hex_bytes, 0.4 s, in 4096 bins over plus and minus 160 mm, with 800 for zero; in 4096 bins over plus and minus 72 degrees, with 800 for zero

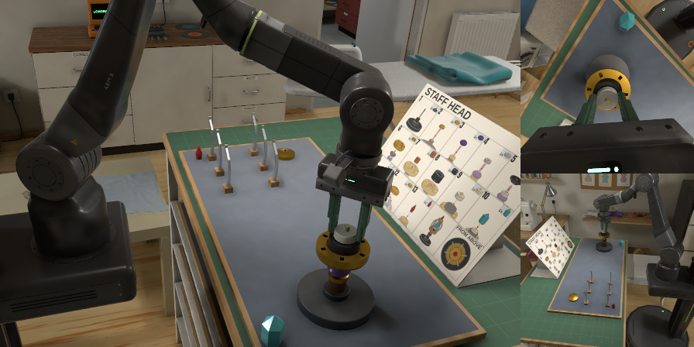R 167 498 692, 0 100 0, -89 0 46, 37. Base. Camera 1539, 2 50 87, 100 -4 0

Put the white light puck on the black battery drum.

80F7FF7F1800800800FFF800800800
